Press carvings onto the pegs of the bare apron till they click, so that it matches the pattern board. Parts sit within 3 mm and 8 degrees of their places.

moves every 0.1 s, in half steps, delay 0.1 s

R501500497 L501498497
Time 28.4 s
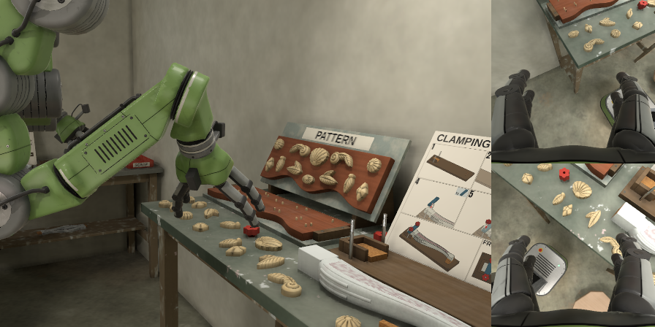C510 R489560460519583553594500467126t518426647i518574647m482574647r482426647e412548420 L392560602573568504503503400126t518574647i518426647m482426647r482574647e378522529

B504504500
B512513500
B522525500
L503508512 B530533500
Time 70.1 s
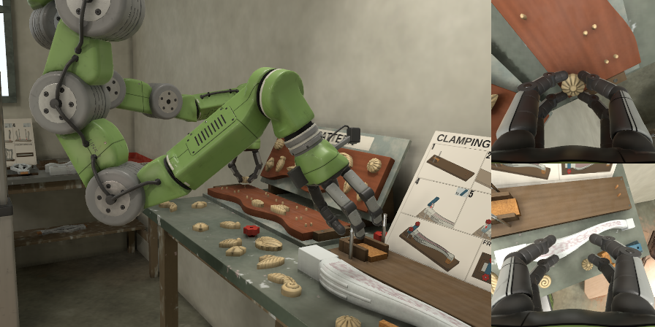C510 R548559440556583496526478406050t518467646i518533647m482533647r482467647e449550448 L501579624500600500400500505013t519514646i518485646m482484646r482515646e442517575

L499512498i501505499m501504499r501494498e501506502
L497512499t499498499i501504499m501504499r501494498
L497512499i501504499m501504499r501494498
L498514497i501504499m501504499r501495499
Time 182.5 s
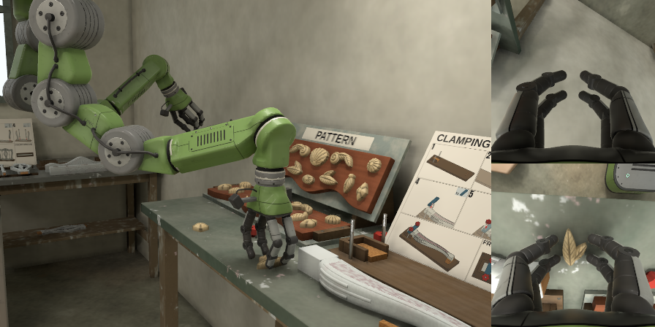C510 R513590481500600500443500582044t518470647i518530646m482530647r482470647e439539498 L454543676545580540422513561019t519517647i518482647m482482647r482517647e377534607

R497508499
hold
hold
Rt500503500i500497500m500497500r500503500
Rt500505500i500495500m500495500r500505500
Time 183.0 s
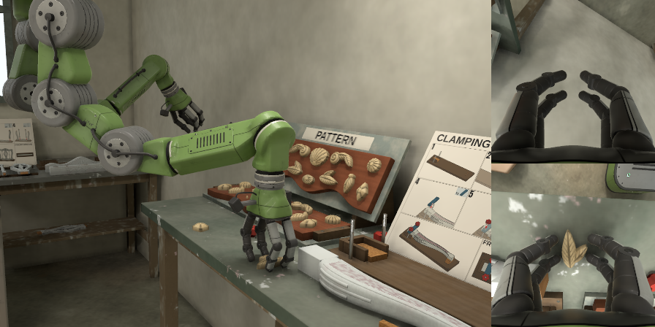C510 R513591481500600500443500582043t518470647i518530646m482530647r482470646e439539498 L454543676545580540422513561019t519517647i518482647m482482647r482517647e377534607

Rt500505500
Rt500505500i500495500m500495500r500505500
Rt500505500i500495500m500495500r500505500
Rt500505500i500495500m500495500r500505500
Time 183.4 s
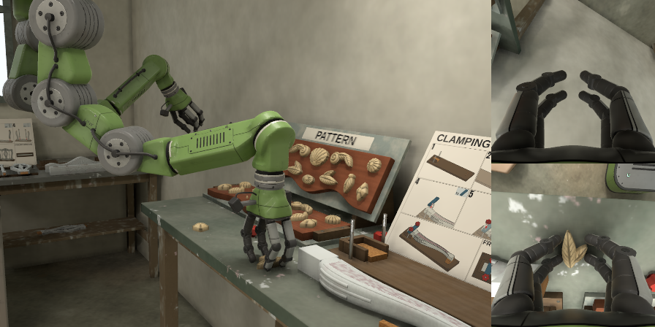C510 R513591481500600500443500582032t518476646i518525646m482526647r482475646e439539498 L454543676545580540422513561019t519517647i518482647m482482647r482517647e377534607

Rt500505500i500495500m500495500r500505500
Rt500505500i500495500m500499500r500499500
Rt500505500i500495500r500499500
Rt500499500i500495500
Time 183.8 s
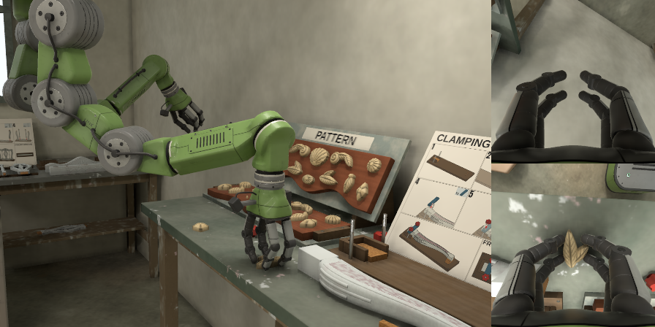C510 R513591481500600500443500582021t518482647i518519646m482524647r482477647e439539498 L454543676545580540422513561019t519517647i518482647m482482647r482517647e377534607

Ri500495500
Ri500495500
Ri500495500
Ri500495500
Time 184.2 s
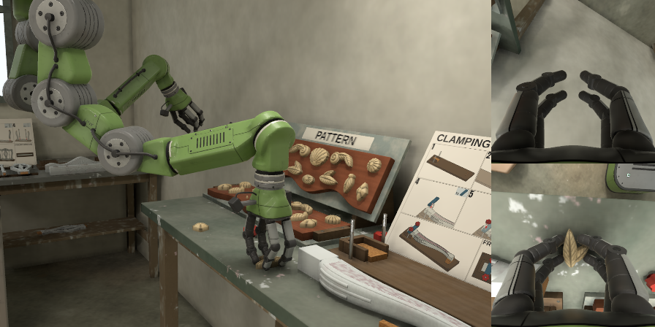C510 R513591481500600500443500582016t519480647i518512647m482524647r482477647e439539498 L454543676545580540422513561019t519517647i518482647m482482647r482517647e377534607

Ri500495500
Ri500495500
Ri500495500
Rt500503499i500497498m500496499r500504499
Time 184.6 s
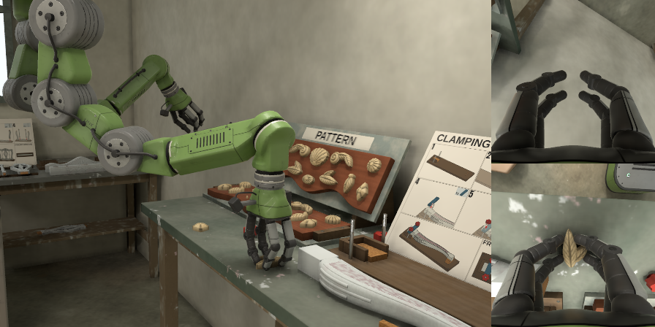C510 R513591481500600500443500582013t519480647i518509647m482524647r482476647e439539498 L454543676545580540422513561019t519517647i518482647m482482647r482517647e377534607

Rt500509497i500490495m500489497r500512497
Rt500514495i500484491m500482494r500519493
R500496500t500514495i500482491m500480493r500520493
R499476503
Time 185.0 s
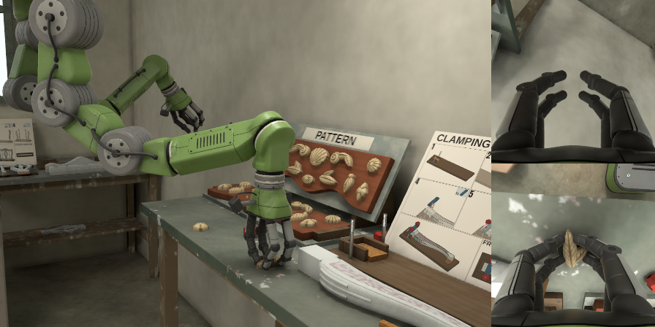C510 R513591481500600500443500582009t519481646i518507646m482522646r482481646e439539498 L454543676545580540422513561019t519517647i518482647m482482647r482517647e377534607

R498450508500502500500r500515494
R494428522500508500500
R493420543500516500500
R492438577500528500500
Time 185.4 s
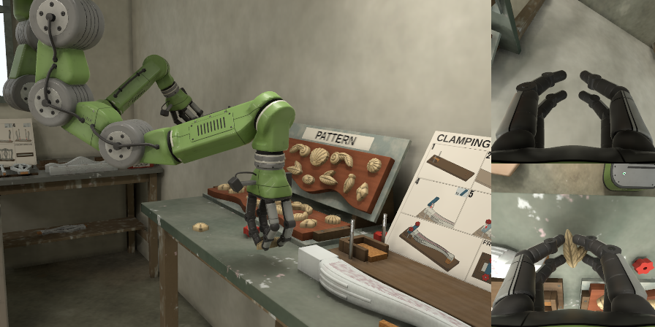C510 R513577486500600500448500586009t519481646i518507646m482522646r482481645e439533499 L454543676545580541422513561019t519517647i518482647m482482647r482517647e377534607

R489464604501542502500
R487482616501554502500
R489488620501560502500
R488490618503564501500
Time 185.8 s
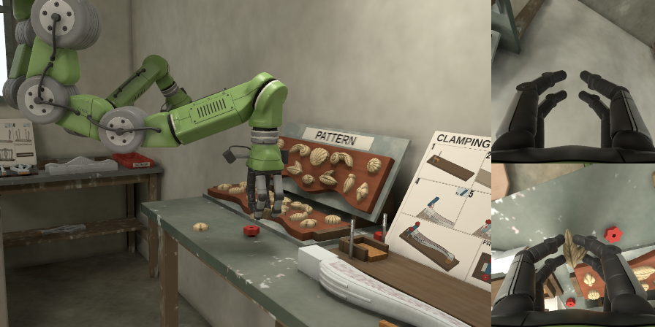C510 R511572507500600499478501597009t519481646i518507646m482522646r482481645e437529505 L454543676545580541422513561019t519517647i518482647m482482647r482517647e377534607

R487492616502568499500
R487494612502568499500e505484532
R487496612503568501500
R490500613503566501500
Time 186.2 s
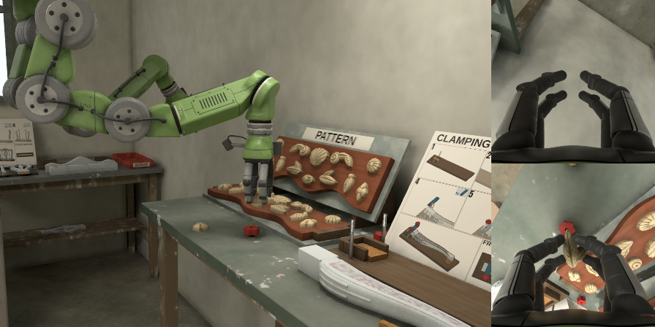C510 R509571532500600499528501596009t519481646i518507646m482522646r482481645e436524512 L454543676545580541422513561019t519517647i518482647m482482647r482517647e377534607

R490502617502566499500
R488506618502564499500
R486508619502560499500
R488510618502552499500
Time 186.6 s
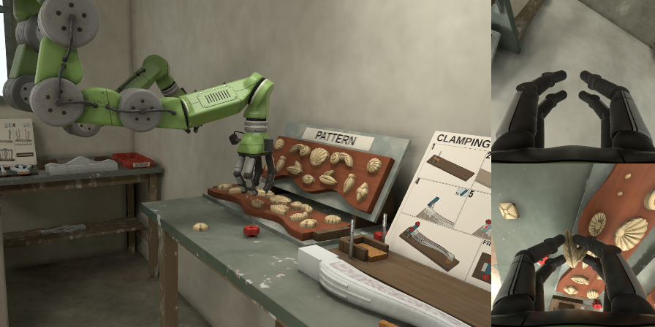C510 R507572561500600498574501568009t519481646i518507646m482522646r482481645e440518523 L454543676545580541422513561019t519517647i518482647m482482647r482517647e377534607

R490510617503542498500
R490508606503526498500
R490508589t500514494r500515495
R493512560503502501500
